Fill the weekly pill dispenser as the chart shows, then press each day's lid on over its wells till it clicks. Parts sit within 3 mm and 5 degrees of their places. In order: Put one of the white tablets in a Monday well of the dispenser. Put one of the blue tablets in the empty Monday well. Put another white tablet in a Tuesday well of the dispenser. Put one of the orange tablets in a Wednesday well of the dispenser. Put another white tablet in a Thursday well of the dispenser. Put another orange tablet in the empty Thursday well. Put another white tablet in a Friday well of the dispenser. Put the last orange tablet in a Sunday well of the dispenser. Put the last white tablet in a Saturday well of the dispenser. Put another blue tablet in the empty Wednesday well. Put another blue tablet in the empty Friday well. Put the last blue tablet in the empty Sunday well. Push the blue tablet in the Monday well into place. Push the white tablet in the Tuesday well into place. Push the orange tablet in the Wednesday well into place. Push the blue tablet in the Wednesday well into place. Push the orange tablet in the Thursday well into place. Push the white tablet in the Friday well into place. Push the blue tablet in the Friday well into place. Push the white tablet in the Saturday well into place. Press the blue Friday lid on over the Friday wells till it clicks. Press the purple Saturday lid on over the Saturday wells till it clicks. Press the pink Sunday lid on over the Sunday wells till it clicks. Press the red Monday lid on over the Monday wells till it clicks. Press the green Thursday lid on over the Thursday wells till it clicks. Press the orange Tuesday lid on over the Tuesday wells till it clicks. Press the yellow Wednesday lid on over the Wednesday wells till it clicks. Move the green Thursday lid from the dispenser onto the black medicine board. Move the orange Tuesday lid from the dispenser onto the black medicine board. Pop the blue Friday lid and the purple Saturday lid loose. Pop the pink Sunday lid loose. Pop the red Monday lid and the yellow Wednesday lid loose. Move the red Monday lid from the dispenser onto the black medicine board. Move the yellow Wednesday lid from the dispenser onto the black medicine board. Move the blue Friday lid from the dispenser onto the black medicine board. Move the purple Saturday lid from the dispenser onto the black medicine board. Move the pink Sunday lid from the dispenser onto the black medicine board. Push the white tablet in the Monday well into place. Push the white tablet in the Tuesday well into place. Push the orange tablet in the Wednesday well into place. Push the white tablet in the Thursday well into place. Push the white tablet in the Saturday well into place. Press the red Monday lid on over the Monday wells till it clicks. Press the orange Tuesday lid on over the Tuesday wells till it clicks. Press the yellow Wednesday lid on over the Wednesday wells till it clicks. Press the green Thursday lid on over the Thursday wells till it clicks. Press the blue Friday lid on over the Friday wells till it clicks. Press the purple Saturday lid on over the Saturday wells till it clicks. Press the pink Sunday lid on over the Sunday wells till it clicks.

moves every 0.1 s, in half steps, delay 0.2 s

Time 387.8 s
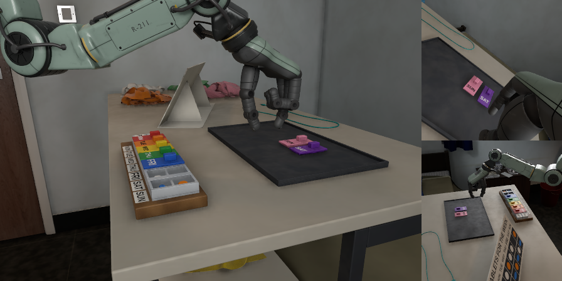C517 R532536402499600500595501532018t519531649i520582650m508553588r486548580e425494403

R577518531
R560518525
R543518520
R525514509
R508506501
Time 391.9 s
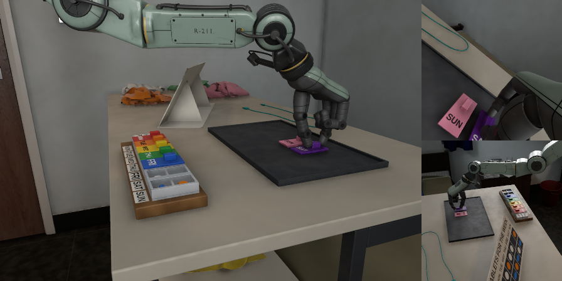C517 R555550412500600500594500533007t519538649i521575650m508552586r486548577e443479406

R467466480
R448466469t501511497i501490497m500500497r500501497
R436468461
R427470455501500502500t501512497i502488497m500500497r500501497
R420472453t501513496i502487496m500500497
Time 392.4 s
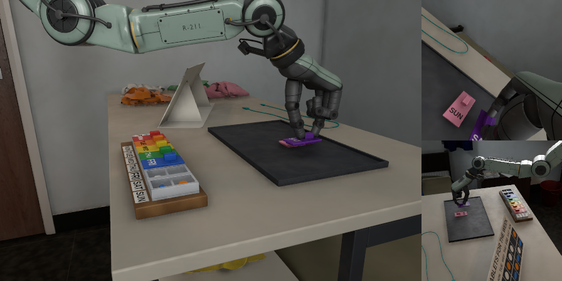C517 R545541406501600499594499533006t520539648i521575650m508553581r486550572e432489404

R416472451
R415474449t501515496i502485496m500501497r500501498
R414478448
R414480448
R414484448
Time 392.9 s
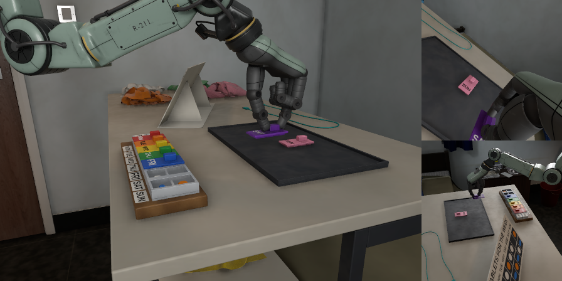C517 R522533393501600500594499533006t519539649i521575650m509554577r486551569e414500400

R414488448
R413492446
R413498446
R415508449
R426518457500502503500
